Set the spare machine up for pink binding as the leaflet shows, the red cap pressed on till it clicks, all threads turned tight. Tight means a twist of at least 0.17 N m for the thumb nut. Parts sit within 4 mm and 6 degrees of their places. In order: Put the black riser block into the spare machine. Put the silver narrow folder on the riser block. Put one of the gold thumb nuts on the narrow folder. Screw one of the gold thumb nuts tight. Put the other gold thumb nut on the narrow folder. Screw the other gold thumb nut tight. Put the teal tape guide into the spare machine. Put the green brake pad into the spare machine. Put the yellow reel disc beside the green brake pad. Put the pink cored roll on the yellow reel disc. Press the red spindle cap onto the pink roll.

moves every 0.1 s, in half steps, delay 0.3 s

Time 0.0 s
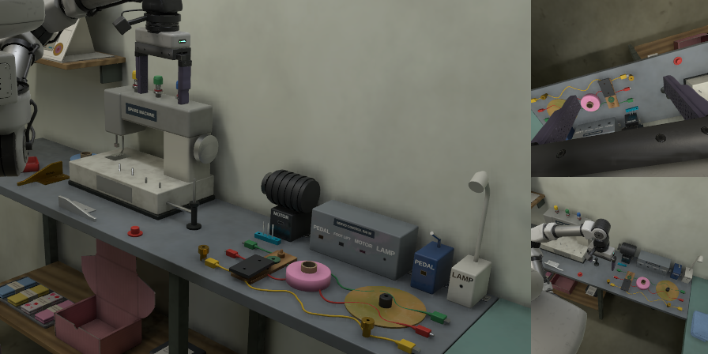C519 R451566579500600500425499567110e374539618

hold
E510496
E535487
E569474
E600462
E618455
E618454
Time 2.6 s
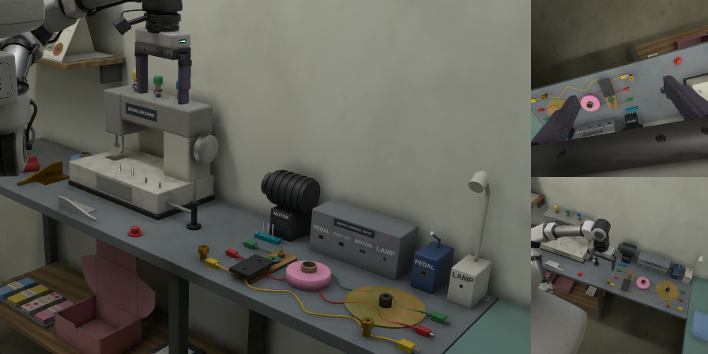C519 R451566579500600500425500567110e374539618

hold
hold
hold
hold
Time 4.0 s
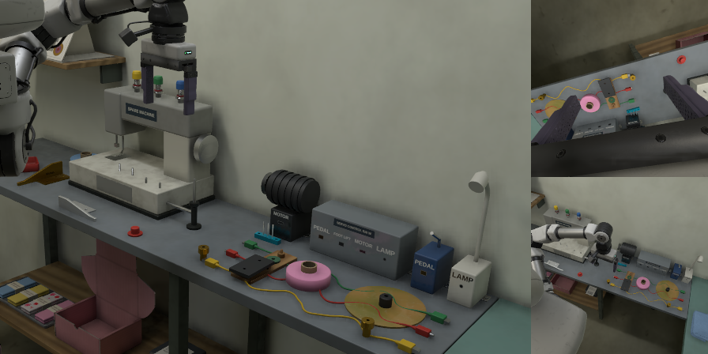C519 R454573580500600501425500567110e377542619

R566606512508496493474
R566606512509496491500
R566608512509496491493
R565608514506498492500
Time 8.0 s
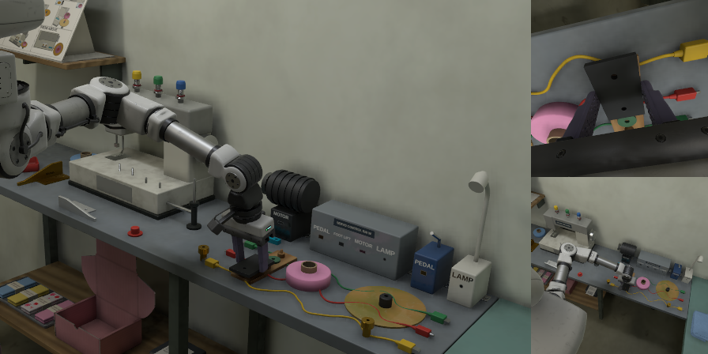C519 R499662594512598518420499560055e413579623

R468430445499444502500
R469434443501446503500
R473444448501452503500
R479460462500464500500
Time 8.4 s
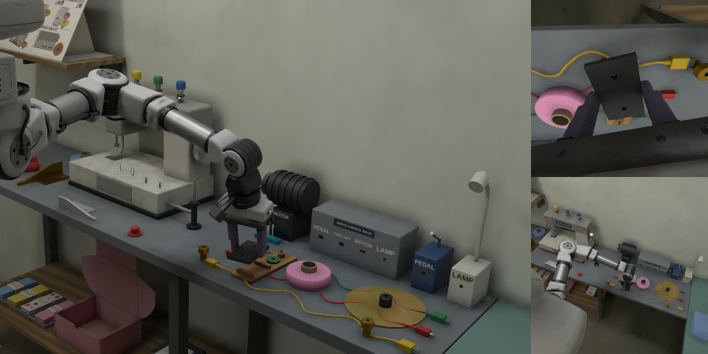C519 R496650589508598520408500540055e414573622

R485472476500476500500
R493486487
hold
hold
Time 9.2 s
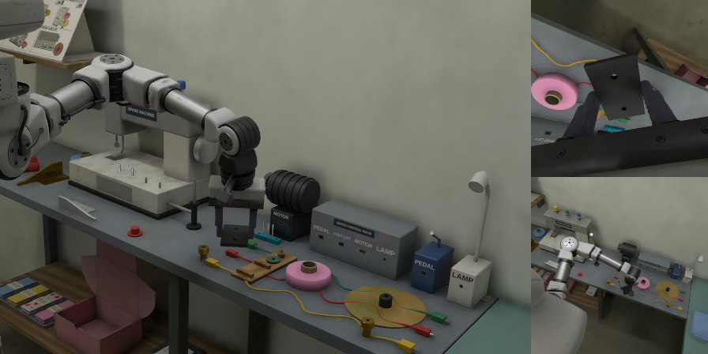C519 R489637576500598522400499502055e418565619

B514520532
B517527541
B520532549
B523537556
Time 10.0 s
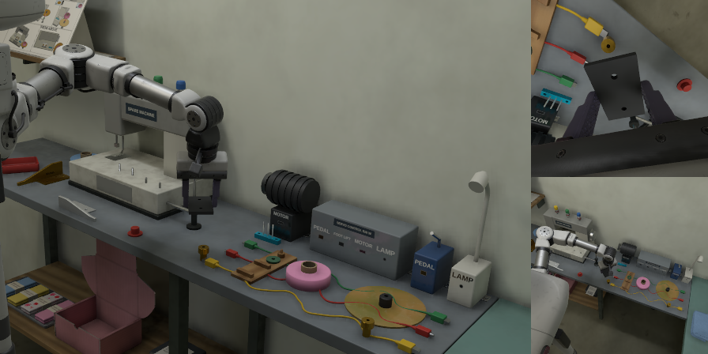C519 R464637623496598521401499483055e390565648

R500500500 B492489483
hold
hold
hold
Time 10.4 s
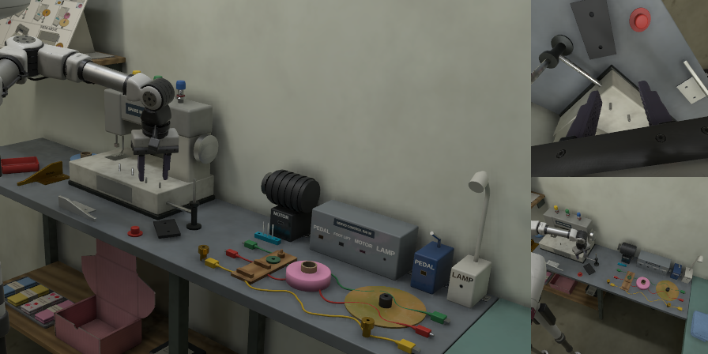C519 R431637664492598520406499465049e353565675

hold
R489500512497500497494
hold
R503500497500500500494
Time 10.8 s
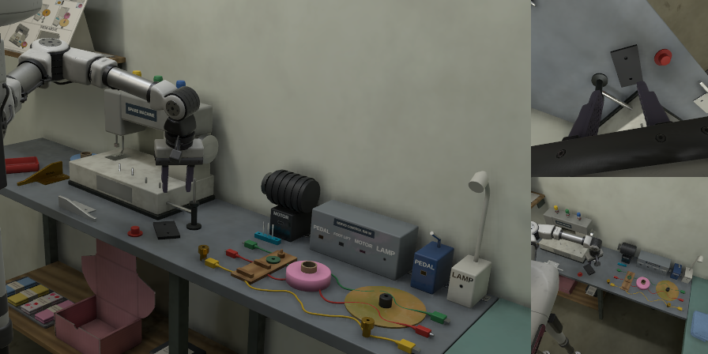C519 R451637642493597521403499475044e371565663

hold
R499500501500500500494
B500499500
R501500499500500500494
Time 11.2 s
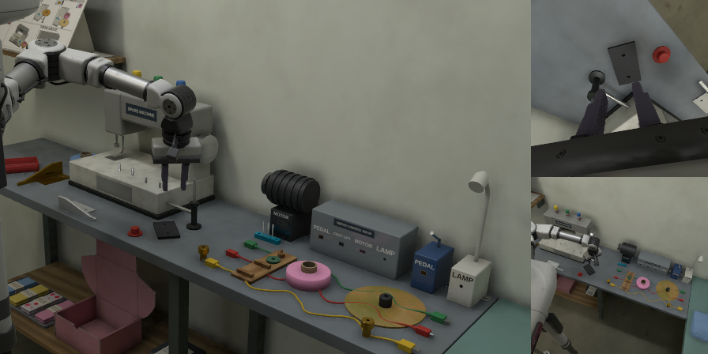C519 R449637643494598521403499474033e369565664

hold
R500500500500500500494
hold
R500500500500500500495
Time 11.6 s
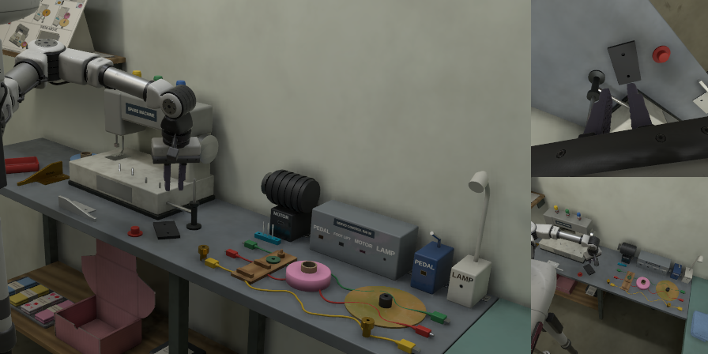C519 R450637643494598521403499474021e369565664

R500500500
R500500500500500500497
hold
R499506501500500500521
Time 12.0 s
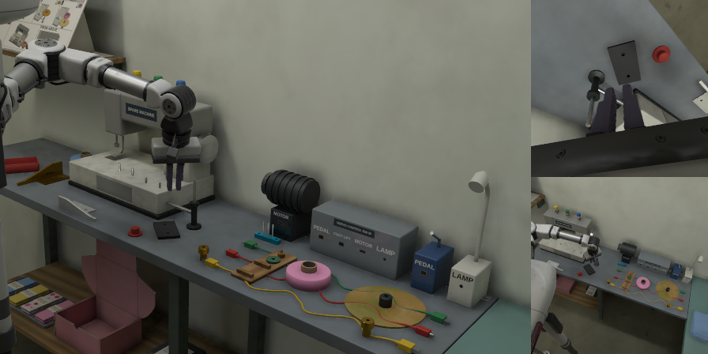C519 R450637643494598521403499474010e369565664

R494522503501500501500
R489544506506498500540
R483568509514498503540
R479576510518498504540
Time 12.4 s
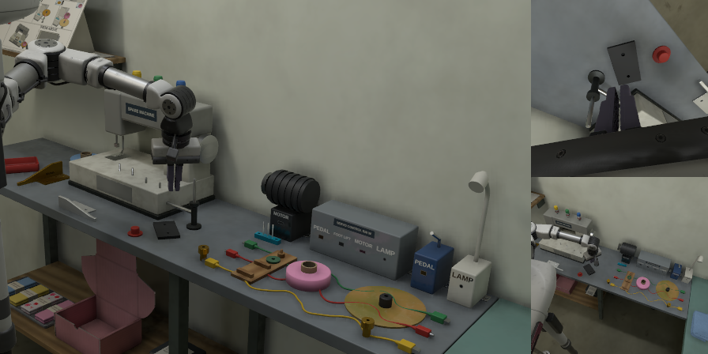C519 R449637644494598521403499474005e369566664

R483564509514498503540
R489542509510498501528
R494520506
R499506501
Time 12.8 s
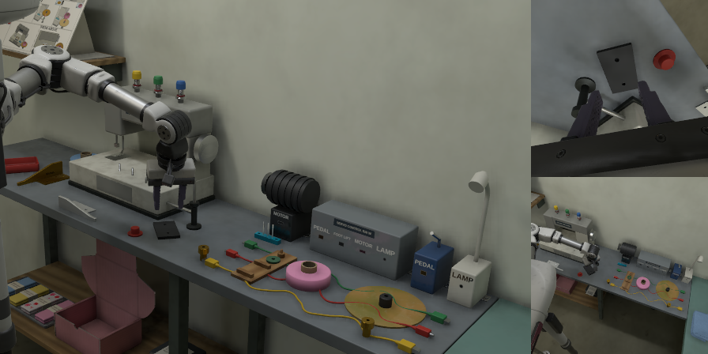C519 R446651646491595530404500473055e371569665

hold
hold
R500514506
R499530510
R499542513
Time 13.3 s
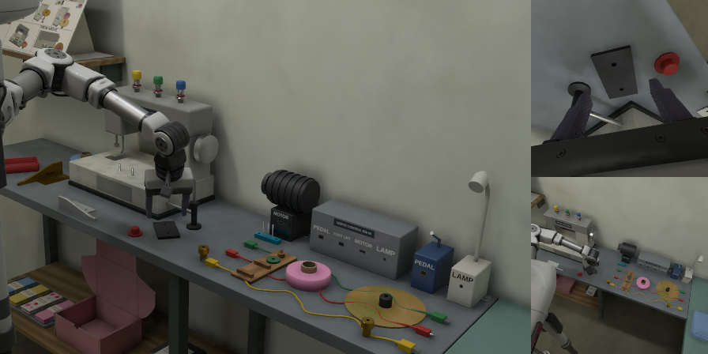C519 R445655647491594533404500472076e372571665

R499542513
R497536509500502500500
R499528504500502500494
R500516503
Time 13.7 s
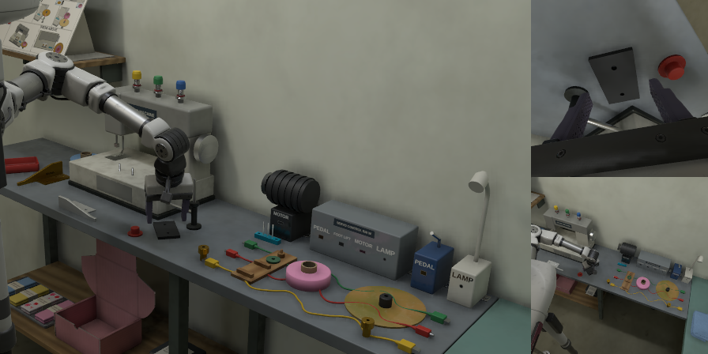C519 R445661648491594533404500472076e372574665

hold
R500502500
hold
R500500500500500500494
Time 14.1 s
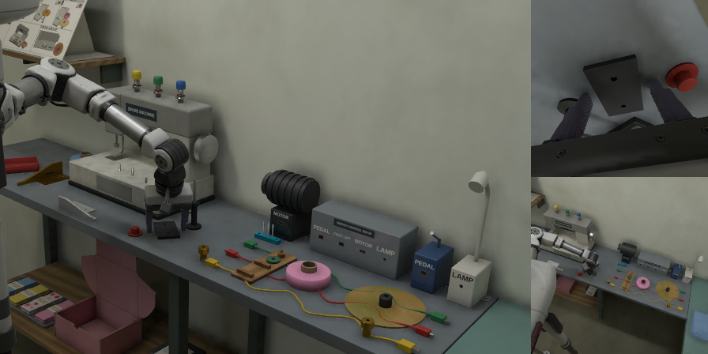C519 R444667650491594533404500473076e373577665

hold
R500500500500500500494
hold
R500500500500500500494
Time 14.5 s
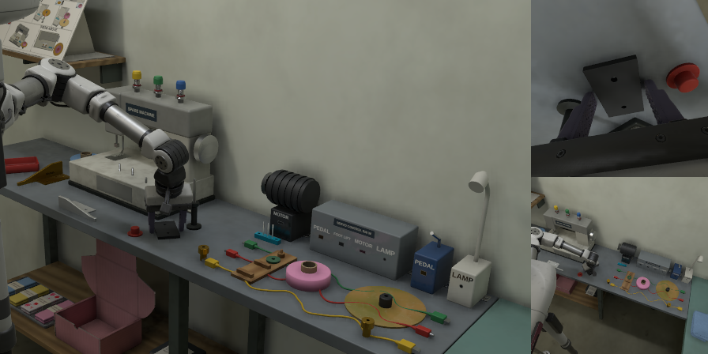C519 R444667650491594533404500473064e373578665

hold
hold
R499484499500500500494
R493466496500498500500
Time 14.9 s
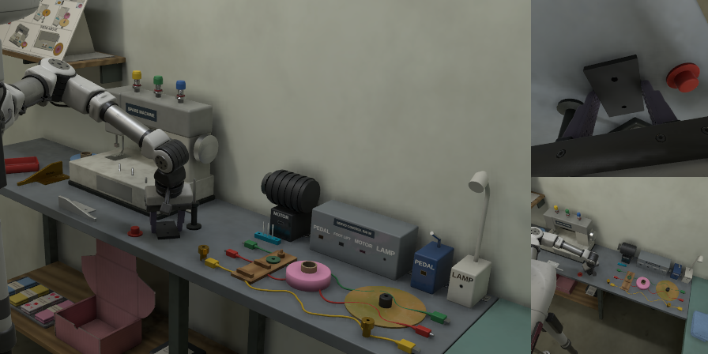C519 R444667650491594533404500473055e373578665

R477448492500496500500
R459436488500492500500e459466502
R439424497500486500500
R427418512500482500500
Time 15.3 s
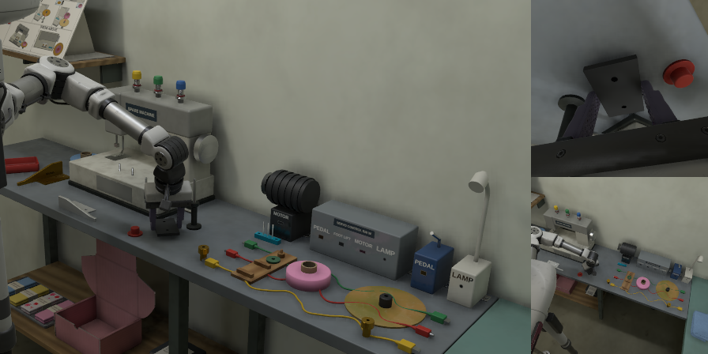C519 R444664649491594533404500472055e372576665

R423424537499478501500
R424436555499476501500
R428448572500474503500
R429458582501474501500
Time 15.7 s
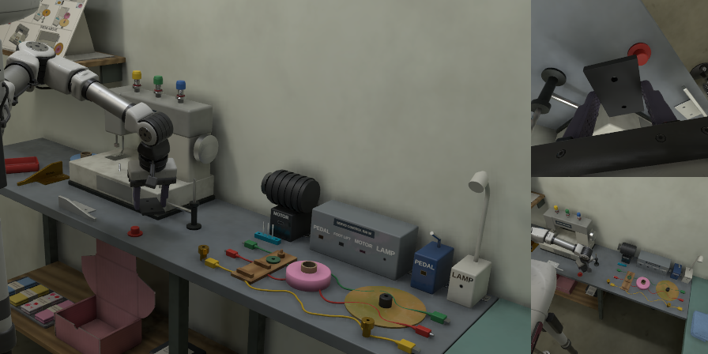C519 R432648649488594532407501464055e359566665

R433468592500474500500
R438478596500474500500
R442488600500474500500e449502487
R446496601501474501500e463510492
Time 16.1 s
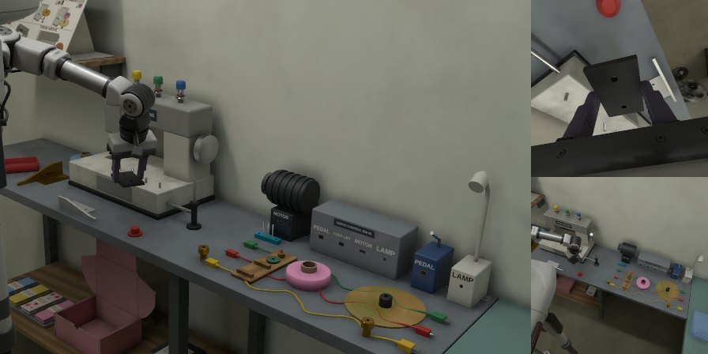C519 R416637663482594529415500448055e340558662

R455506595501476501500
R463514584500478500500
R477518561500482500500
R488518538501488501500
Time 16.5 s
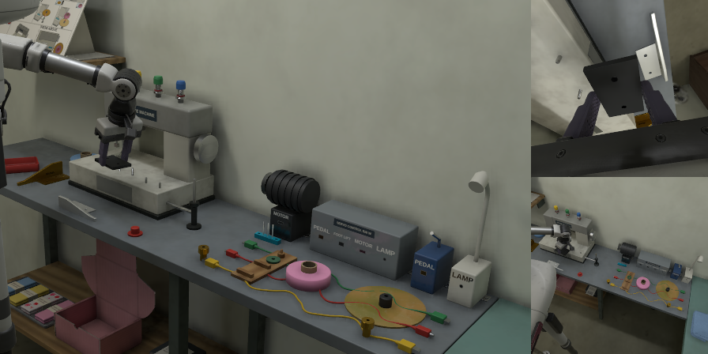C519 R404633684477594525426500432055e329558659

R497512517
R499504504501498499500
hold
R500500500500500500500
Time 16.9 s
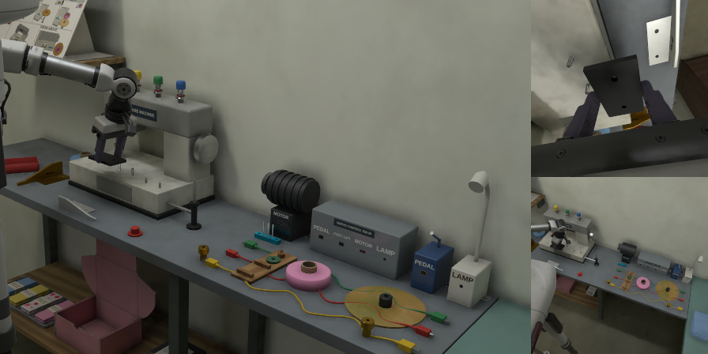C519 R398637698474594521436499423055e328561659

R503500500
R514502508
R524506518
R537510528500498500500
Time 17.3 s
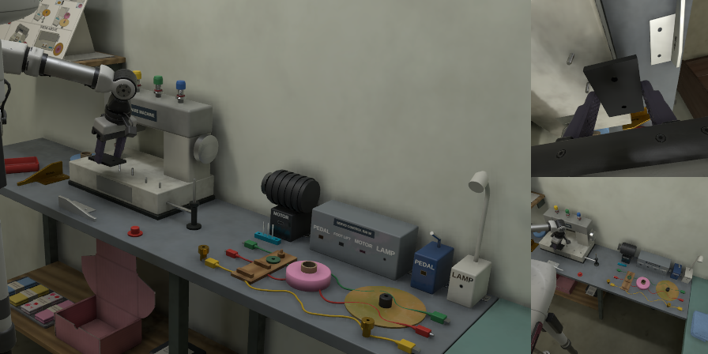C519 R398637698474594521437500422055e328562659

R543512533
R539510529
R527510521
R514510511
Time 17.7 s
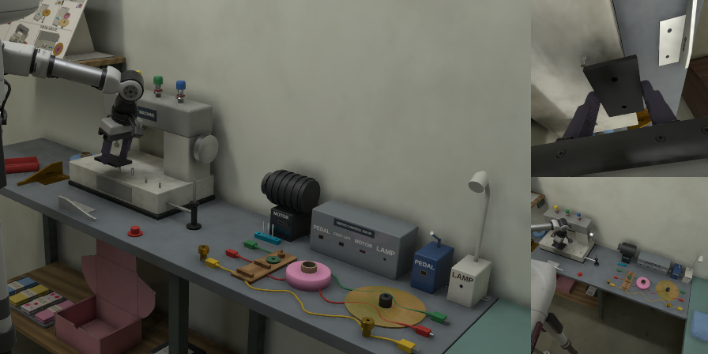C519 R403638702474594521437500422055e333563661

R504514504
R500516500
R501518499
R501520499
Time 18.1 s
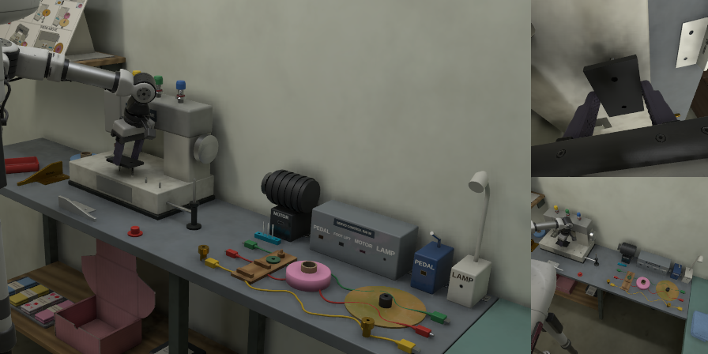C519 R409641706474594521437500422055e340566664

R501530499500500500500
R501538499
R501544499
hold
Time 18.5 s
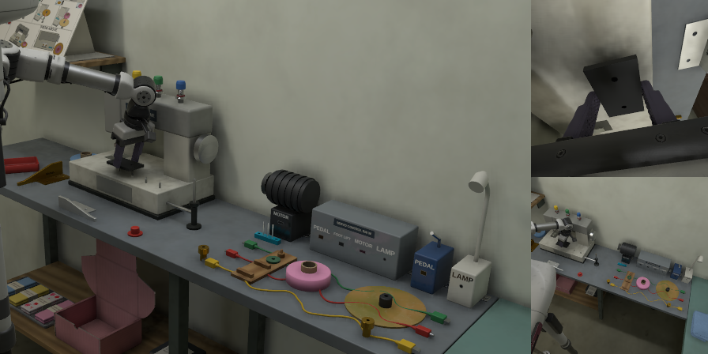C519 R409642706474594522437501422055e341567664

hold
hold
R500514500
R499502499
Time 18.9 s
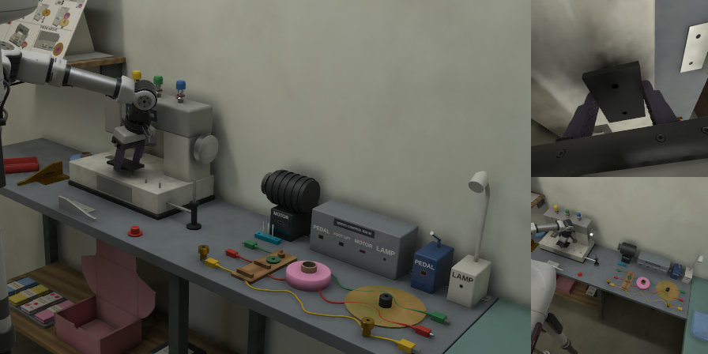C519 R409645706473594523438501422055e341568664

R496486501
R492472506
R490468507
R492476509
R494486506
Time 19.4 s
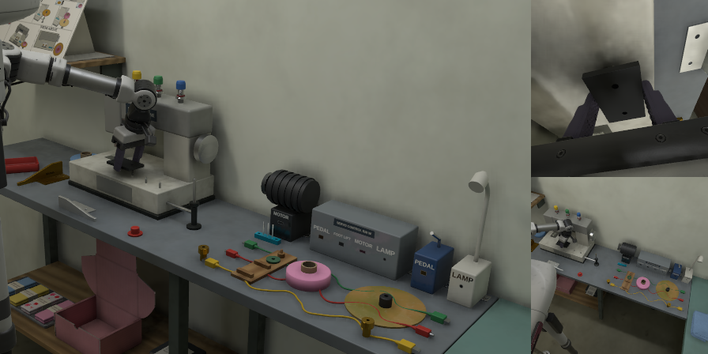C519 R409644706473594522437500422055e341568664

hold
hold
hold
R506510494
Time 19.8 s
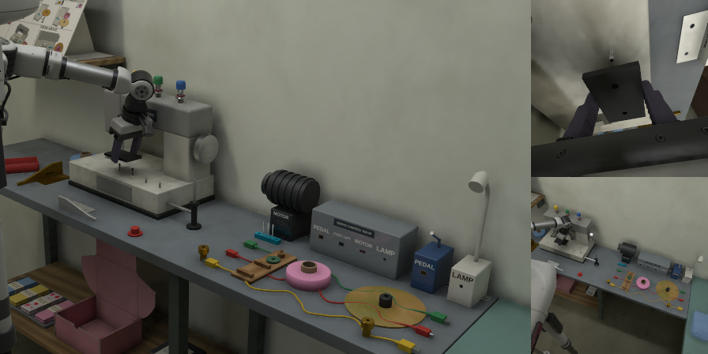C519 R407639708474594521437500422055e339565663

R513520490501500501500
R513524490
R510520493
R504516496
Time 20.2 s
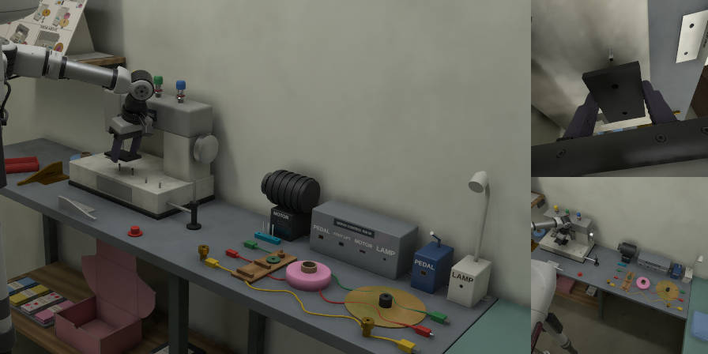C519 R407639707474594521437500422055e339565663

R501514499
R500514500
R500512500
R500508500
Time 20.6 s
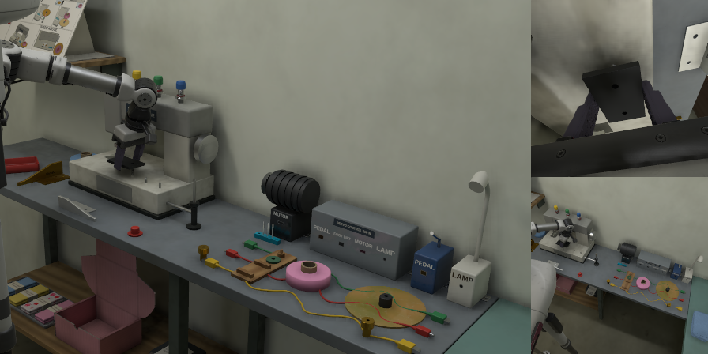C519 R409644706473594522437500422055e341567664

hold
hold
hold
R500504500
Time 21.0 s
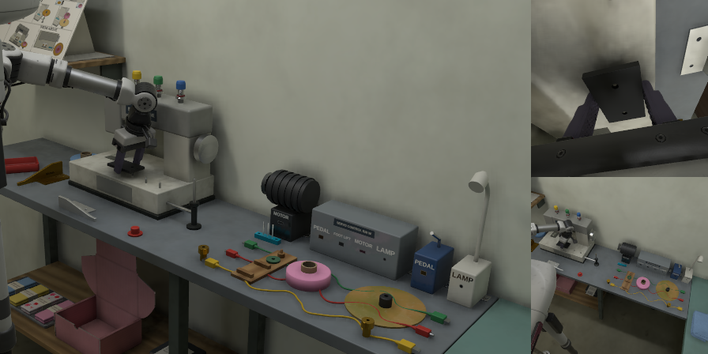C519 R409646706473594522437500422055e342568664

R500510500500500500514
hold
hold
hold
R500496500
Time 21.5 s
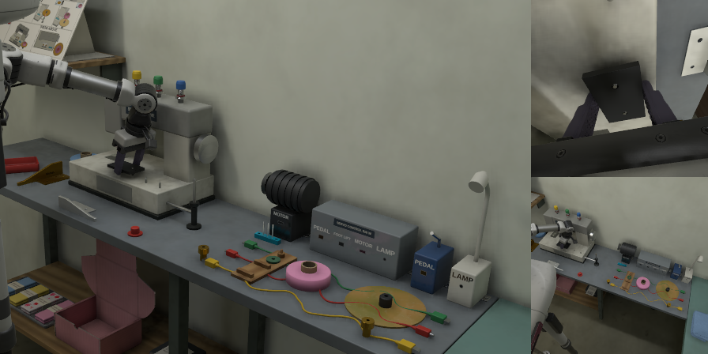C519 R409647706473594522437500422055e342569664

R499482499
R494464494500496500503
R478454476499476499500
R464458457500454497509
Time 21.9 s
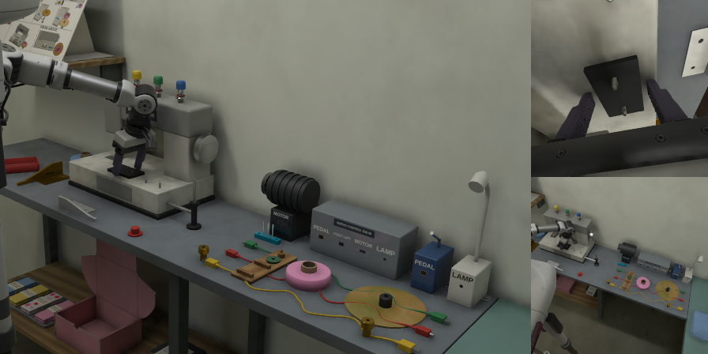C519 R409647706473594522437500422069e342569664

R453474451499440496500
R450494454496434496510e459506491
R448508461496430496500
R451518467497430494509
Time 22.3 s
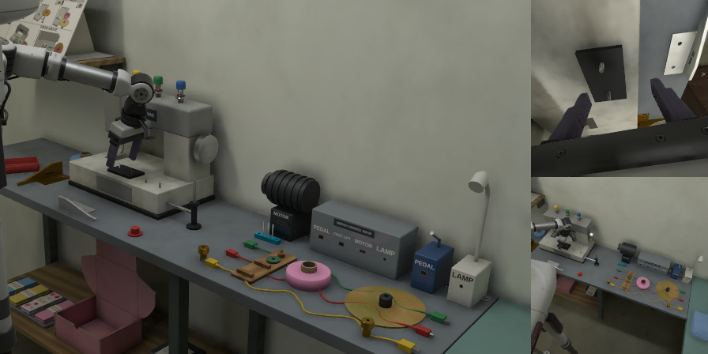C519 R405639701471594517451501413081e338564663

R454526470500430494500
R457532472500430494507
R460538475500430494500
R464542476501432493503
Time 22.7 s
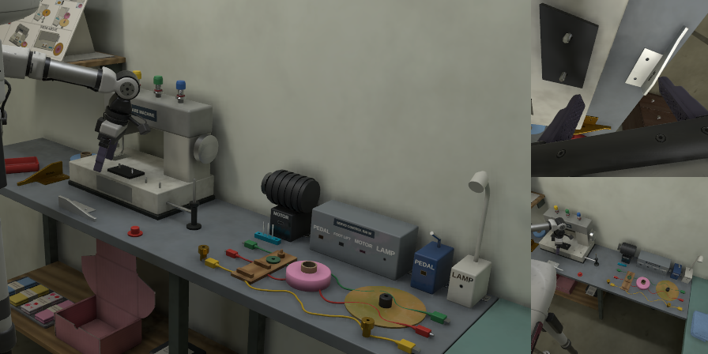C519 R394640693470596501499501400100e328566660

R470544479503434494500
R476542482503438494500
R484536488501452496500
R493526493503468497500
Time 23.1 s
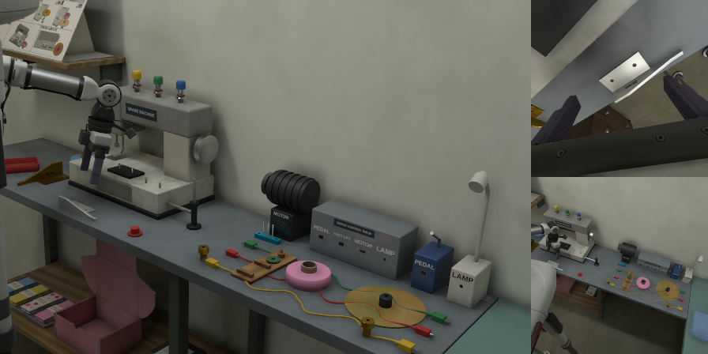C519 R386648687478597488548501412110e318570657

R499514496501484499500
hold
hold
hold
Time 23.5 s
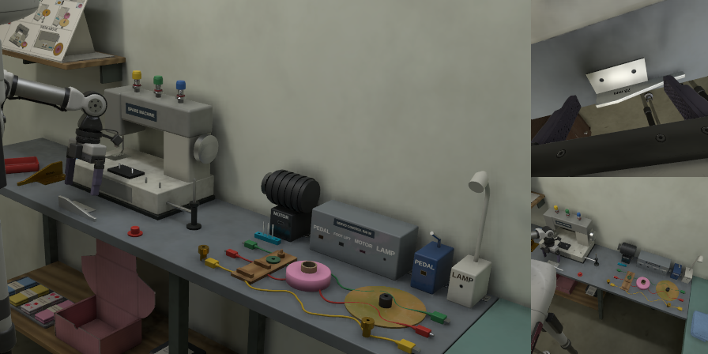C519 R382656684486598484576500435110e312574654

R497514497
R494530494501500501500
R494542494
R494542494503500500500
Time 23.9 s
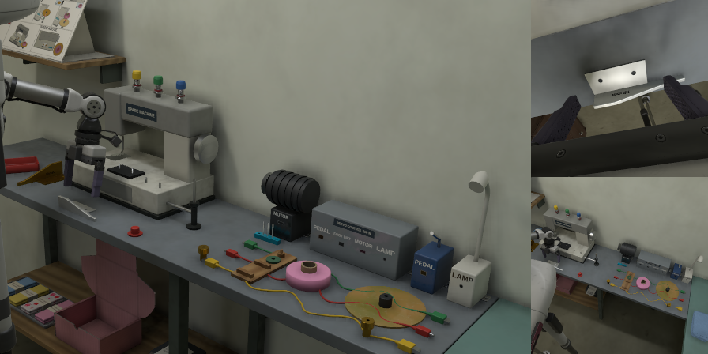C519 R382656684487598484578500437110e311575654

R494536494
R497526497500500500493
R499516499500500500500
R500508500
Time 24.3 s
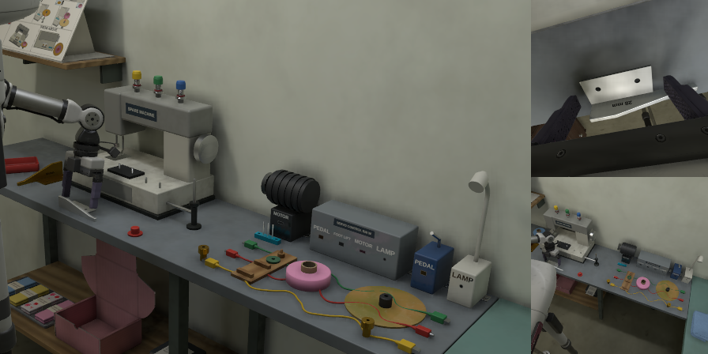C519 R380665683486598485578501437110e311578654

R500502500500500500493
hold
R500500500500500500493
hold
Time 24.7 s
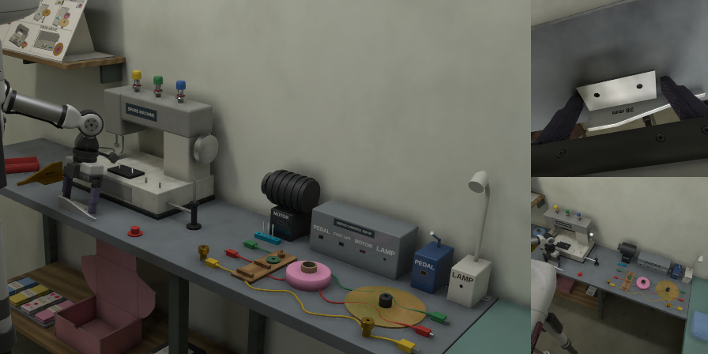C519 R380668683486598485578501437097e311580654

hold
hold
R500484500500502500493
R499464501500508500504
R497442509500528500500
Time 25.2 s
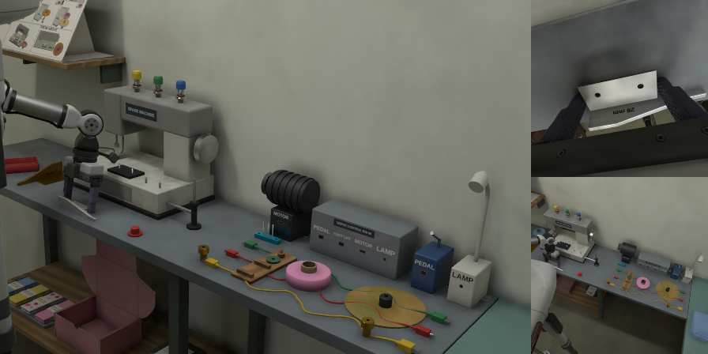C519 R380668683486598485578501437094e311580654

R497432514500548500500
R503432520500562500500
R509438520500568500500e511470503
R516446521499570501500
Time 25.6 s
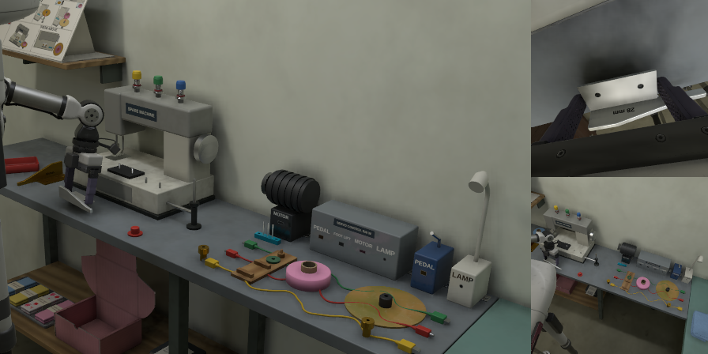C519 R380659684484598487568501427094e310576654

R519452524500570500500
R520458525500570500500
R522462524500570500500
R526466522500570500500
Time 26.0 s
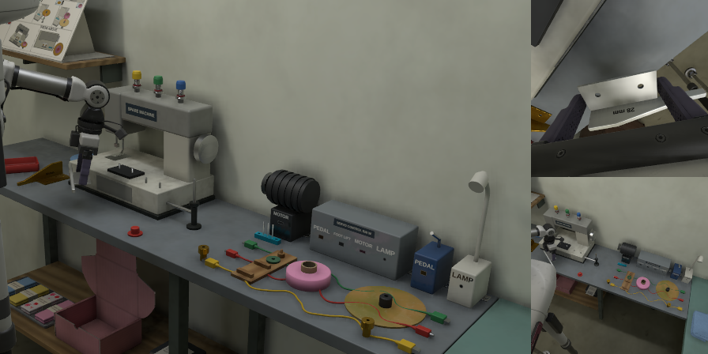C519 R382646688479598496525501403094e313569654

R527466524500568500500
R527470524500568500500
R529472522500570500500
R530474524500570500500
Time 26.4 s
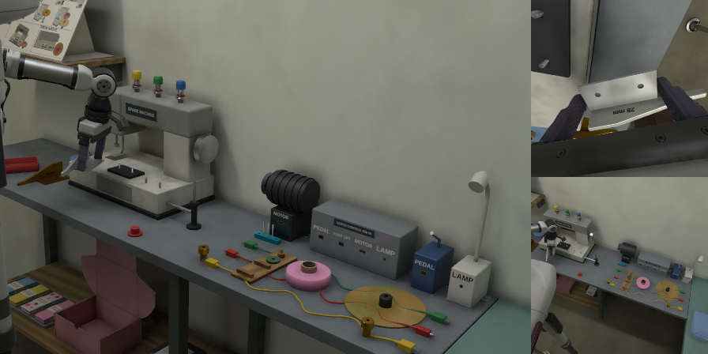C519 R387638693480598506474500404094e316564655

R530476524501570501500
R529478522503570500500
R530480521501570499500
R530484521500568500500
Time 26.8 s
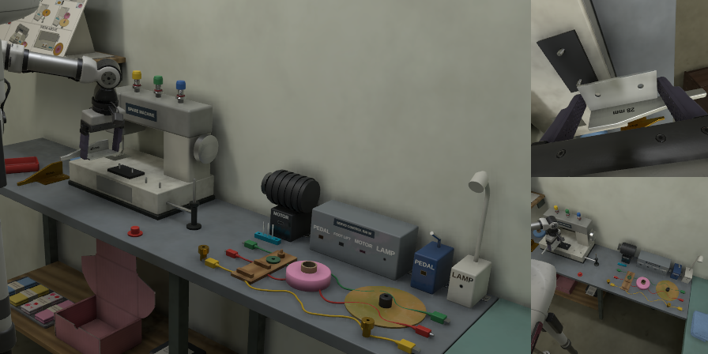C519 R394633698485598514430500429094e318562656

R531486519500568500500
R530488518500570500500
R530490515500570500500
R528492514501570499500
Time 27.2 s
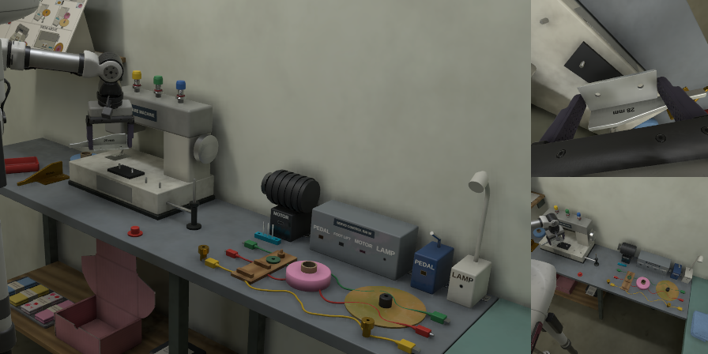C519 R400629702494598520404500472094e319562656

R526496514501570499500
R521502510501566499500
R518506507501562501500e499528504
R511508503501548501500e497526503
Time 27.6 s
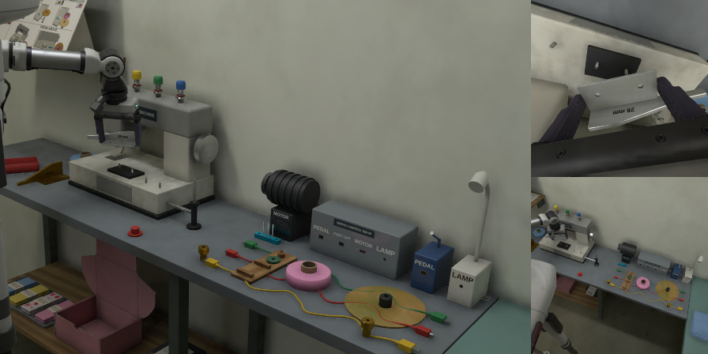C519 R406627706505598520403501523094e320565657

R506508500500532500500e499514501
R500504500501516499500
hold
hold
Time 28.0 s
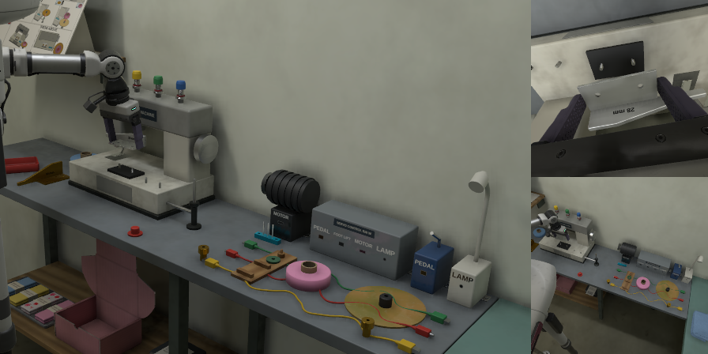C519 R410629707512598516420500559094e320570658

hold
R500516500
R501532499499500501500
R501546499
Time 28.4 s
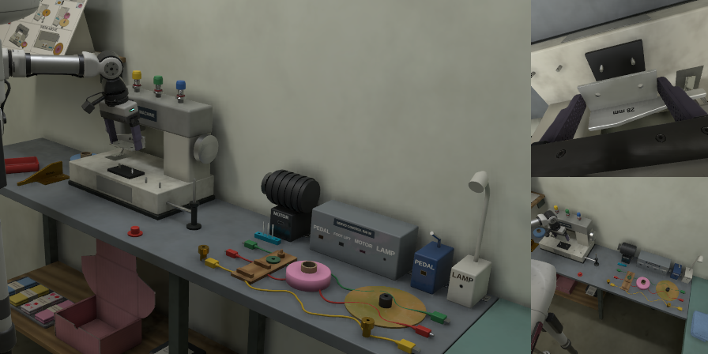C519 R409629707514598516422500563094e319570657

R503550500
R500544500501500501500
R500532500
R500524500
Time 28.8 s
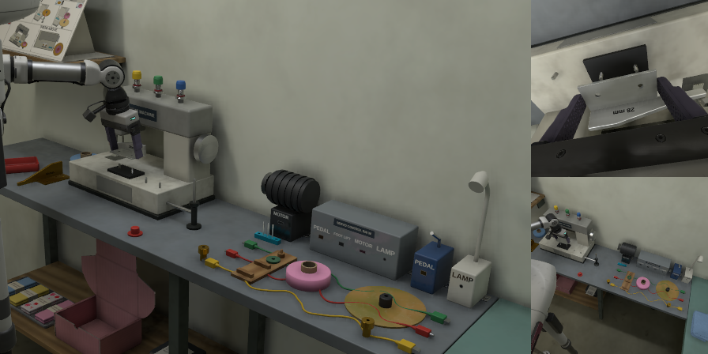C519 R410637707513598515422500563094e320573658

R500520500
R500520500
R500518500
R500510500
